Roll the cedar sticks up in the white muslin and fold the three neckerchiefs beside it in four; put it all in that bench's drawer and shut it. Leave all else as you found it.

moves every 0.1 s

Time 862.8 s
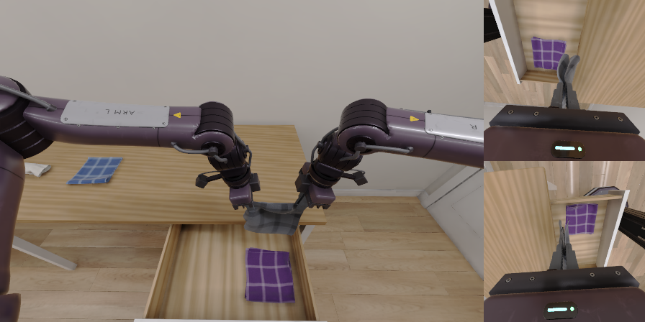C545 R542617319484599500499500400006e613535278 L507617319526597500500500600006e418532301 E500545

hold
hold
hold
hold
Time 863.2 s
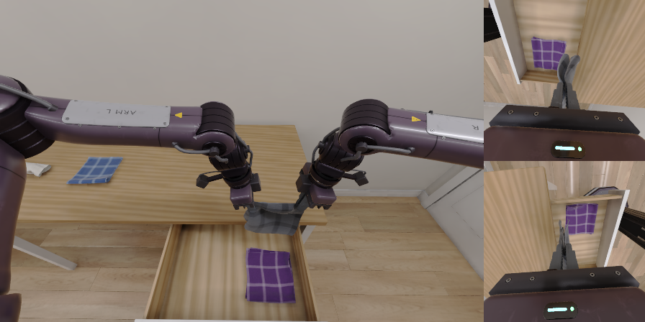C545 R542617319484599500499500400006e613535277 L508617319526597500500500600006e419532301 E500545

hold
R498499499
hold
hold
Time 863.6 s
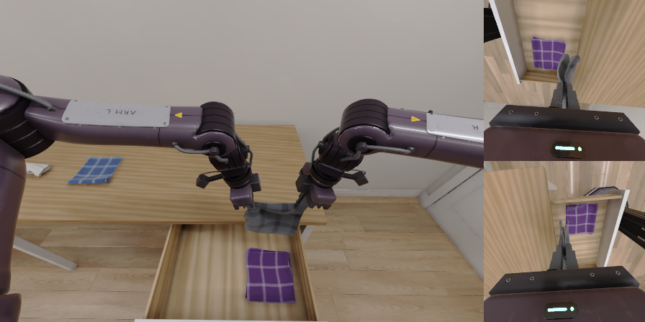C545 R542617319484599500499500400006e613535277 L508617319526597500500500600006e419532301 E500545

hold
hold
R500506499 L499506499
R501514500 L500514500
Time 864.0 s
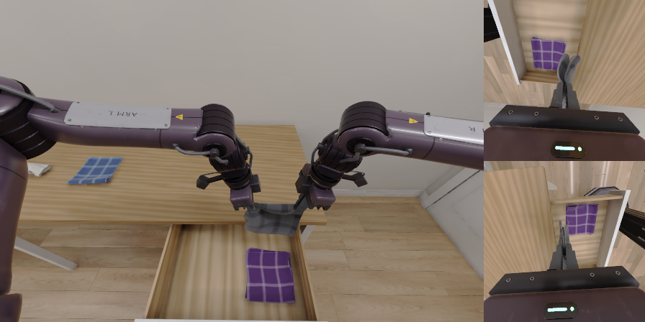C545 R542619319484599500499500400006e613535278 L508619319526597500500500600006e419533302 E500545

R502525501500500499500 L502525501
R502533502 L503534502
R503537503500500499500 L503537503
R502536505 L501536504e511519506
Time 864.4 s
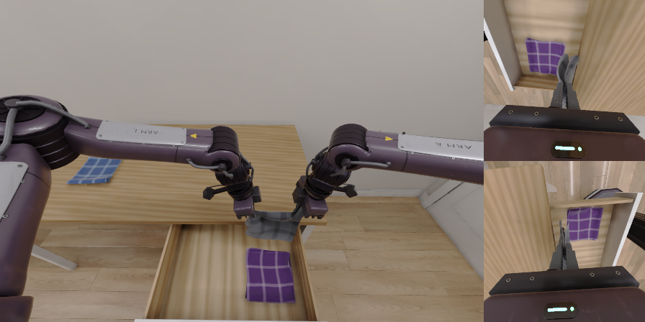C545 R544634320485599500499500400006e612541280 L509634321526597500500500600006e422540304 E500545

R501534507501500499500 L500534506501501500500e510516505
R500532508501500498500 L500532508e508516504
R499531508e486510515 L499531508
R499530506500500499500 L499531506
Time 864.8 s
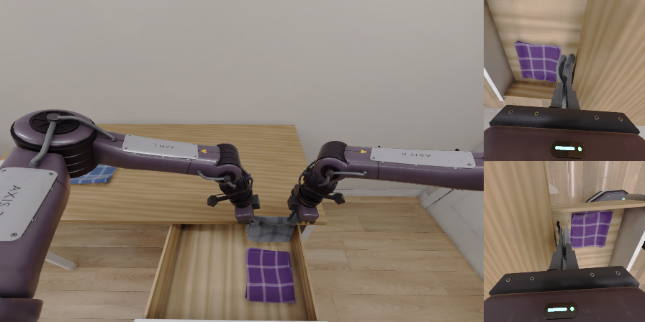C545 R544649324487599500500500400006e608547286 L509649324525597500501500600006e426548306 E500545

R500531493 L499531492499500500500
R500533476499501500500 L499533476
R499532468499501500500 L499532469499500499500
R499532467499500500500 L499531467
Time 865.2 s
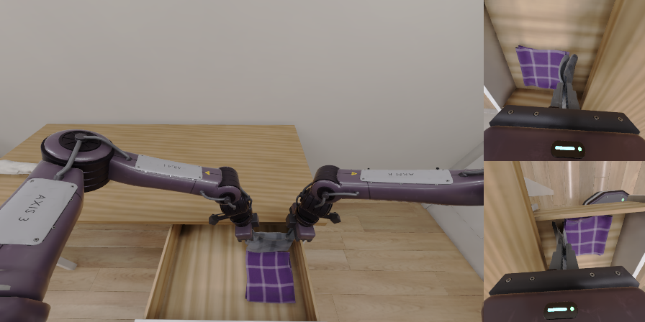C545 R544662316488599499499498400006e608554286 L509662316526597498501502600006e427557306 E500545

R499532467499500500500e499515500 L499532467499500500500
R499532468498500500500e500520498 L499533468498500500500
R499532468e502527494 L499533468498500500500
R500532467499500500500 L499532467498500500500
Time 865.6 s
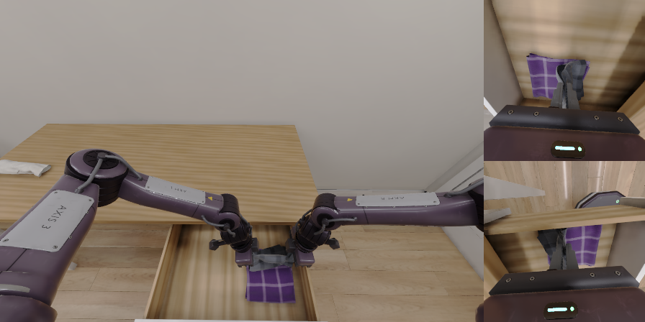C545 R544679300488599496499496400006e609563285 L509679300525597495501505600006e429568306 E500545

R500531467499500500500 L499531467e507522496
R499531468498500500500e499523494 L499531468499500500500e508522495
R499528469498500500500e500525491 L499528469498500499500e506522494
R500523471498500500500e499520493 L499524471497500499500
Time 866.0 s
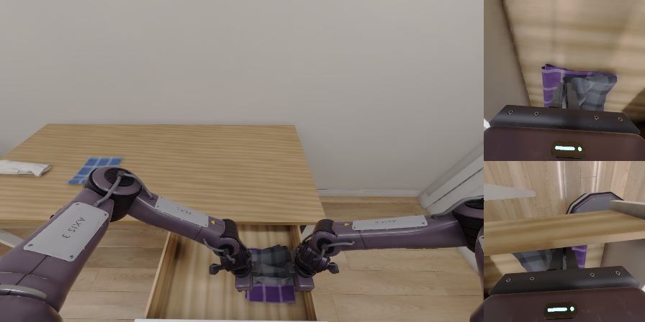C545 R544692286488599493499493400006e609573282 L509692287526596493501507600006e432578304 E500545

R500516478497500500500e498512497 L499517478497500500500
R499509485 L499509485498500500500
R499504492499500500500 L499504492
L499500497499500500500
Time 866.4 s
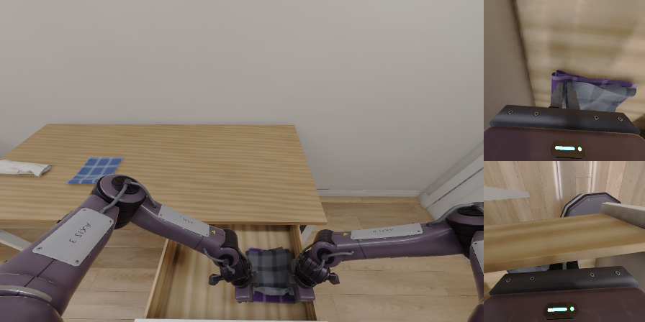C545 R544696281488599490499490400006e608577281 L509696282526596490501510600006e433582302 E500545

hold
hold
hold
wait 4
R499499498500500500509 L499500497500500500509
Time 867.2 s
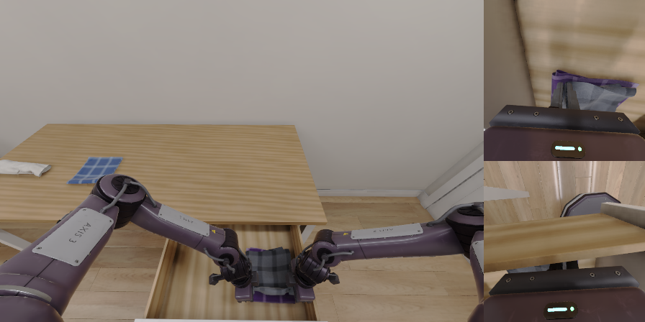C545 R544696281487599490499490401006e608577281 L509696281526596490501510599006e433582302 E500545

R499499496500500500524 L499500496500500500524
R499499495 L500499495
R499499495 L500498495
hold
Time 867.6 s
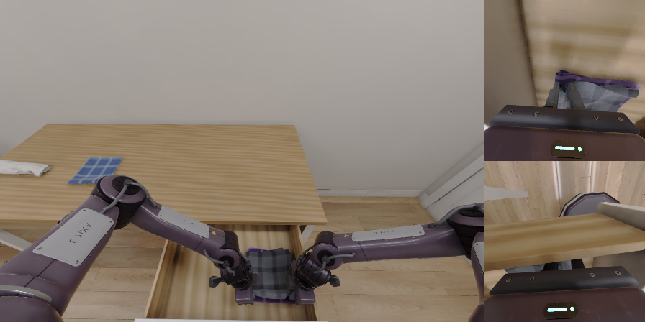C545 R543696280487599490499490401027e608577280 L509695280525596489501511599026e433582302 E500545

L499500499
hold
R499498499 L499499499
R499493498 L499493498
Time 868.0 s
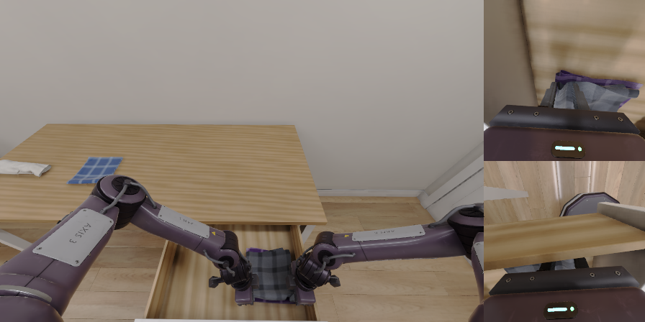C545 R543695279487599490499490401030e609577280 L509695279525596489501511599030e433582302 E500545

R498486498500500500505 L499486498501500500505
R496476500 L497476500
R493467504501500500506 L494467505501500500506e488478506
R491462513503500501500 L490462513503500500500e484472506
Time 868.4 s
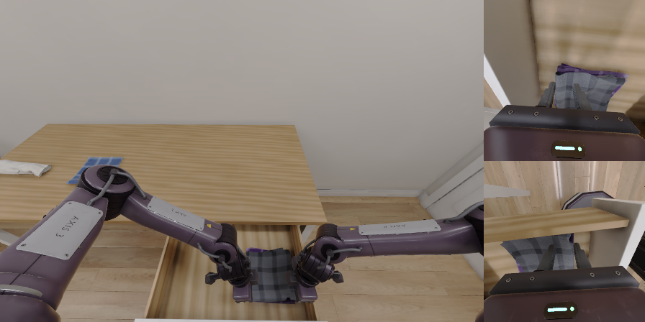C545 R541683281487599491499491400036e611573279 L507683281525596491501509600036e429576304 E500545

R488460520504500502500 L485460520504500500503e480468504
R485461524504500502500 L482461523503500500500e477468501
R482464525503500502504 L480463525503500500500e475469498
R478467528503500502500 L477467528503500500500e474470495
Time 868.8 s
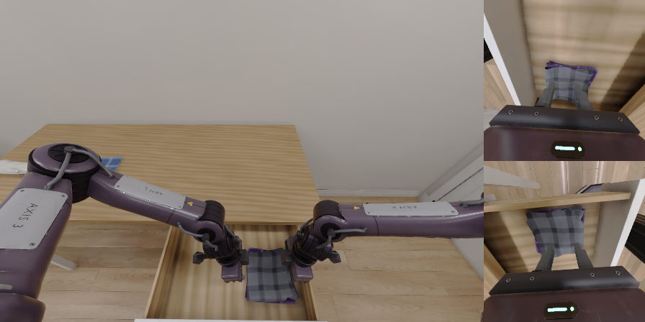C545 R535667292483599497499497400040e612565281 L499666292526597497501503600038e419562304 E500545

R475470529502500503500 L474471529502500500503e472471492
R473473530502500503500 L472473531502500500500
R472475531502500503500 L471475531502500500500
R471475532502500503500e479490519 L472475531502500500500
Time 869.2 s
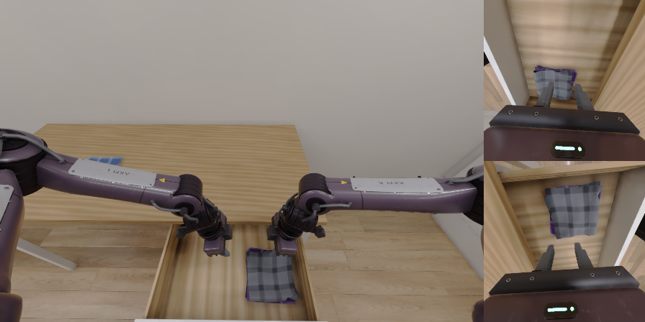C545 R523655306479598500499500400040e606560288 L487655307526597500501500600041e407551299 E500545

R472475531502500503503e479488518 L472475531502500500500
R473476529503500503500 L474477529502500500500
R476479525502500503500 L477479525502500500503
R483485518501500502500 L483485518
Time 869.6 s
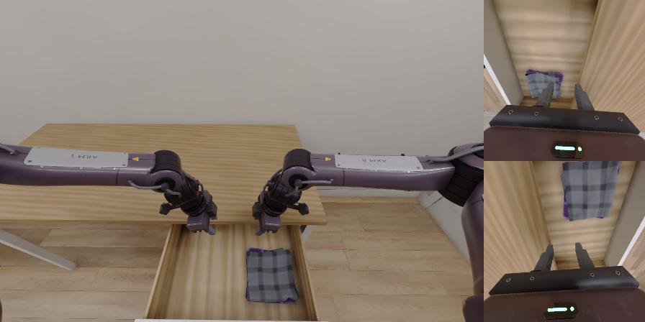C545 R512645319475597503499503400043e598556295 L476645319526596503501497600041e398544292 E500545

R490491511501500501500 L490491511501500500500
R496495505 L496495504
L499498501
hold
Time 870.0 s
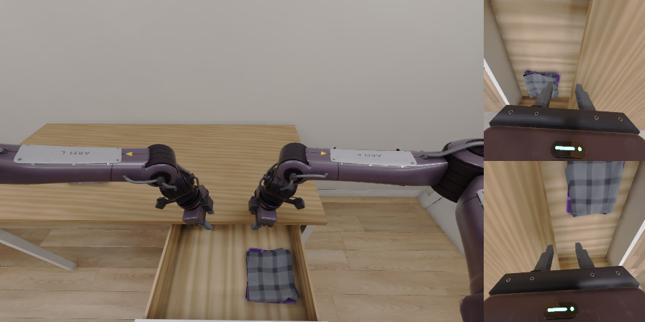C545 R510643321474597503499503400043e595555296 L474643321526596503501497600044e396542290 E500545

hold
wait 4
R501500498 L501500499
hold
L501499499
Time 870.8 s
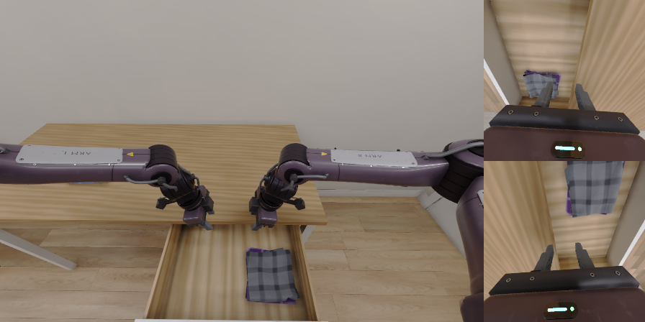C545 R511643321474597503499503400043e596555296 L475643321526596503501497600044e396543291 E500545

R501499499
hold
hold
B501503500
B502508500
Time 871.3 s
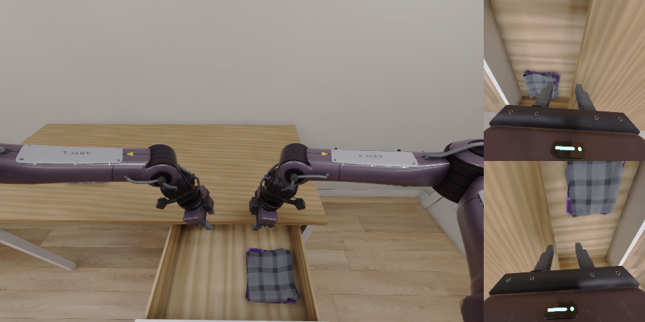C545 R510643321474597503499503400043e596555296 L474643321526597503501496600044e396543291 E500545

B502514500
B503520500
B505525501
B506530501
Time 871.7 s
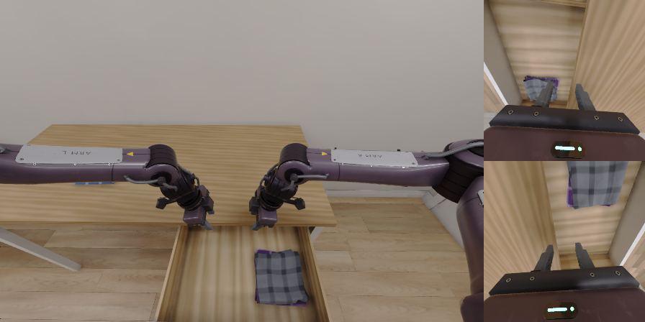C545 R510643321474597503499503400043e597555296 L475643322526597503501496600044e397543291 E500545

B507535500
B508540500
B508544500
B509548501
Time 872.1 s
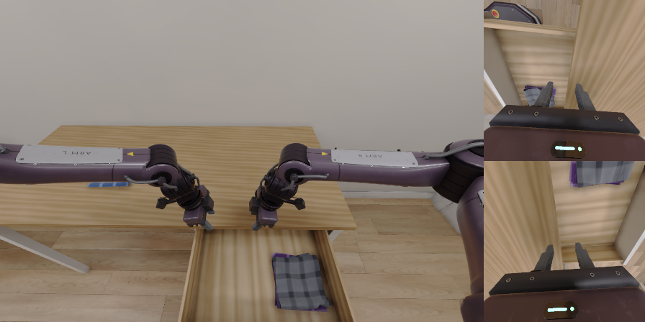C545 R510643321474597503499503400043e598555296 L475643321526597503501497600044e398543290 E500545

B510552501
B510555501
B511558500
B512560500
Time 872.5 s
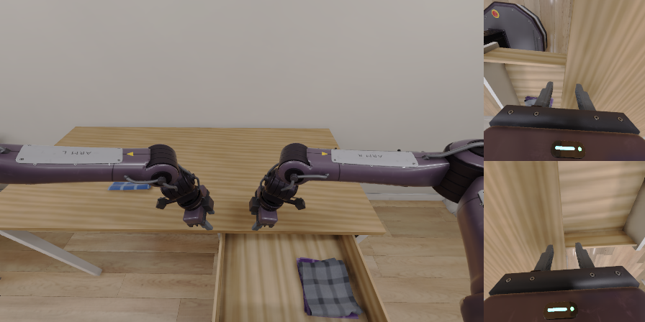C545 R511643321474597503499503400043e599555296 L475643321526597503501497600044e399543290 E500545

B512562501
B512564501
B513566500
B513566500
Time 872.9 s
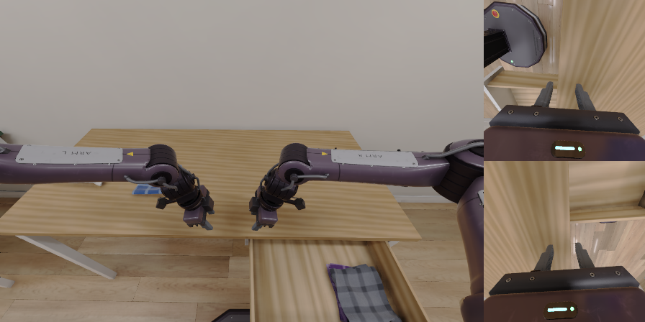C545 R511643321474597503499503400043e599555296 L475643321526597503501497600044e400543290 E500545

B512566501
B512566501
B512565501
B512563501
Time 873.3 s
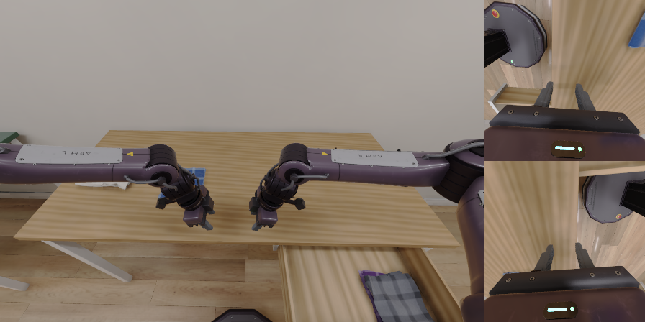C545 R511643321474597503499503400043e600555295 L475643321526596503501497600044e400543290 E500545

B512562501
B512559500
B511556500
B510553501
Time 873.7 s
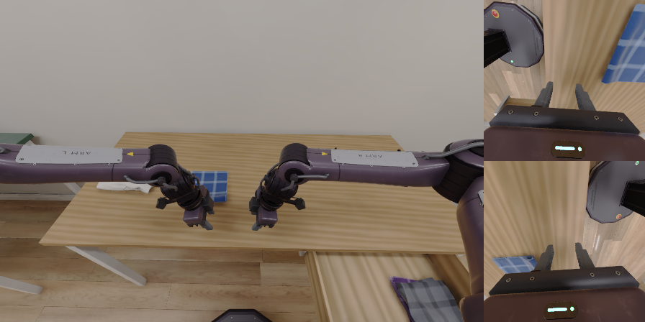C545 R511643321474597503499503400043e599555295 L475643321526596503501497600044e400542290 E500545

B509550501
B509547500
B508543500
B507537500
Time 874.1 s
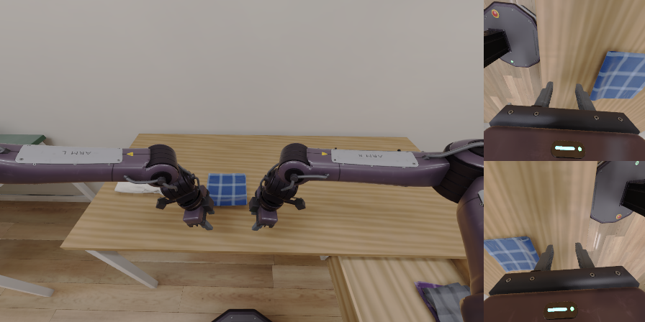C545 R511643321474597503499503400043e599555296 L475643321526596503501497600044e399542290 E500545

B506532501
B506527500
B504522500
B503517500
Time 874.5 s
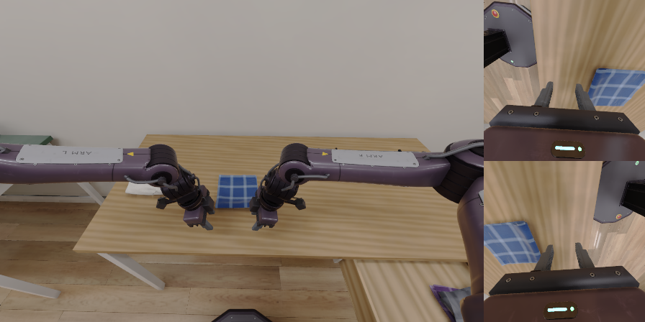C545 R511643321474597503499503400043e598555296 L475643321526596503501497600044e398542290 E500545

B502511500
B501505500
hold
hold
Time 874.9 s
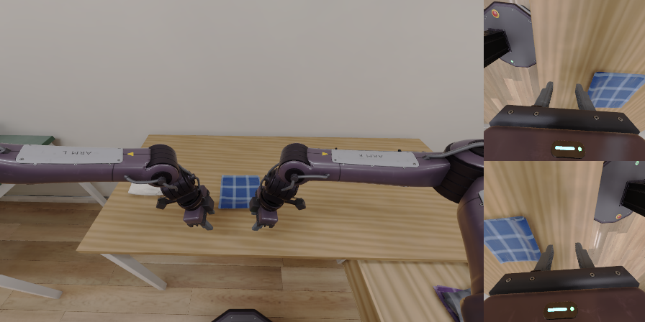C545 R511643321474597503499503400043e596555296 L475643321526596503501497600044e396542291 E500545

hold
hold
hold
R500501503 L501501503
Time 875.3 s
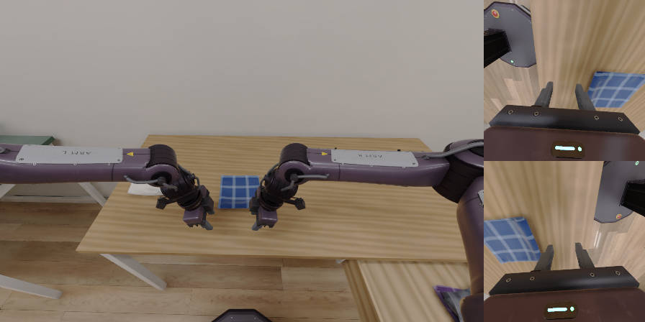C545 R511643321474597503499503400043e596555296 L475643322526596503501497600044e396543291 E500545

R502502509 L503502509
R504505518501500500500 L505505518501500500500
R506508526502500500503 L507508525
R507510533 L508510532501501500500
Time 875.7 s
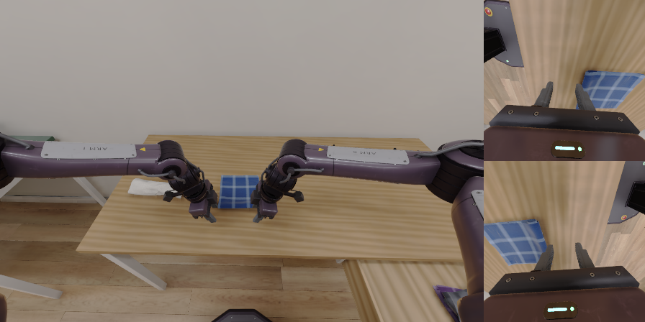C545 R513646331474597505499505400043e595556297 L477647331526596504501496600044e400544294 E500545

R507511536501501500500 L509510536502501500500
R506510534502501500500 L508510533502500500500e522505514
R505508529 L507508528502500500500
R504505519e489500506 L505504519
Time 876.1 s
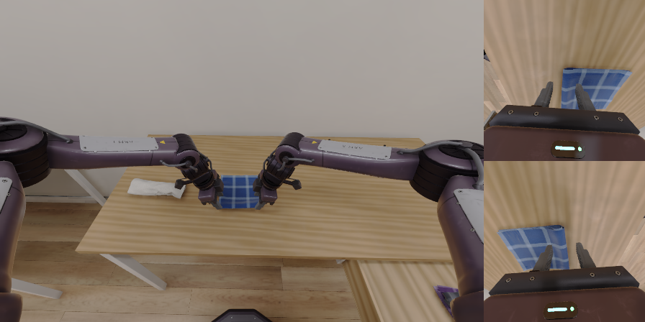C545 R515650344474596506498506400046e590558299 L480650344526596505502494600044e410546300 E500545

R502503510501501500500 L503503510
R501500505 L500501504
R500499501501500500500
R500499499
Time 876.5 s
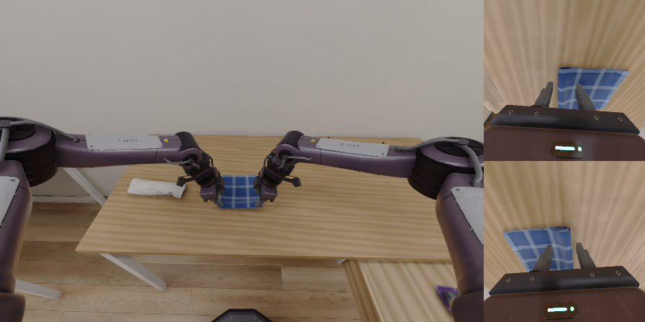C545 R515651347474596507498507400046e589557300 L481651347526596506502493600044e412547301 E500545

hold
R501500499 L500500499
R501504500 L500504500
R501509501500500500497 L499509500
R501514502 L499514500
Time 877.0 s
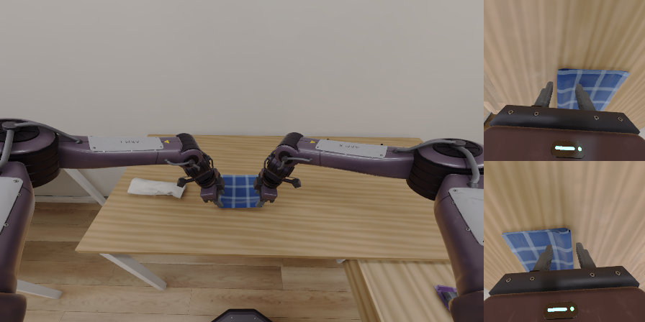C545 R516653348474596507498507400046e588558300 L481653348526596506502493600044e412548301 E500545

R501517503 L499518501
R500516502 L499517501
R501513500 L500513499
R500510499 L500510499e507505504
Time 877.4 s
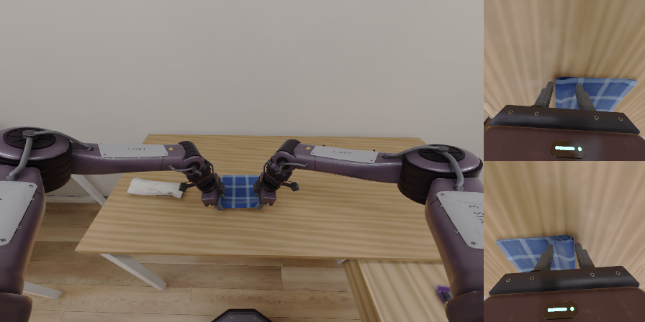C545 R516660349474596507498507400043e586562300 L481660348526596506502493600044e414553302 E500545

R500508499 L500508499
L500504499
hold
R501500499
hold
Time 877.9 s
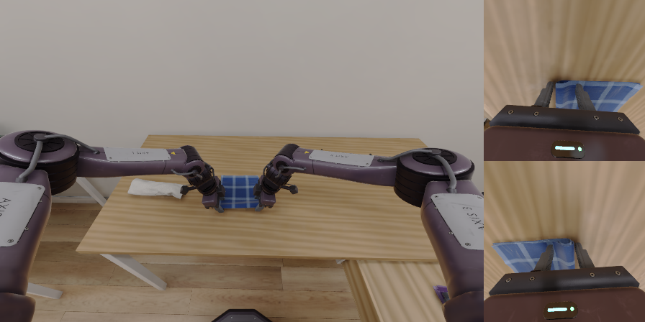C545 R516663349474596507498507400043e586563300 L481664348526596506502493600044e415554303 E500545

R500500499500500500494 L500499499500500500493
R500500501 L500499500
R500500502500500500486 L500499502500500500485
R500499502 L500499503
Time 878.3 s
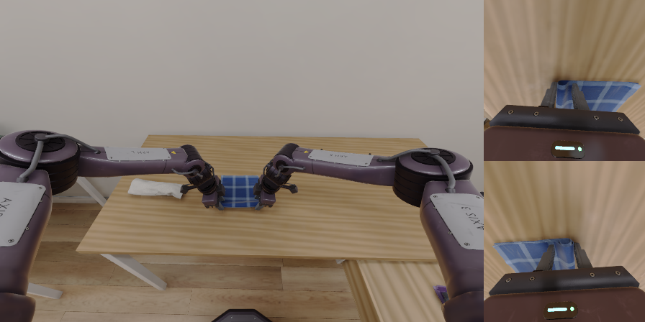C545 R516663350474596508498507400038e585563301 L481664349526596506502493600029e415554303 E500545

R500500502500500500484 L500499502500500500493
R500500502 L500499502
R501500502500500500492 L500499502501500500493
R501500503 L500499503
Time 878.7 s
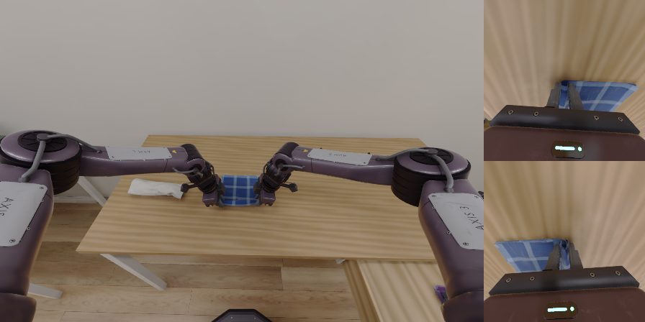C545 R516663351474596508498507400016e585563301 L481663350526596506502493600016e416555303 E500545

R500500503500500500493 L500499503500500500494
R500500503 L501499502
R500500502500500500493 L500500502500500500493
R500500502500500500493 L500499502500500500493
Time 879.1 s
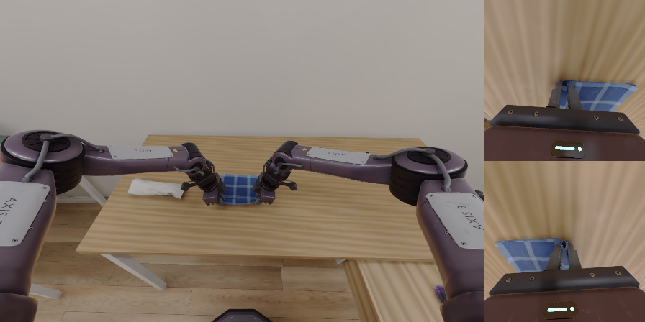C545 R516663353474596507498507400013e584563301 L481664352526596506502493600012e417555303 E500545

R500500502500501500494 L500499501500500500494
hold
R500500499500500500500
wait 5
R500497499 L500496500
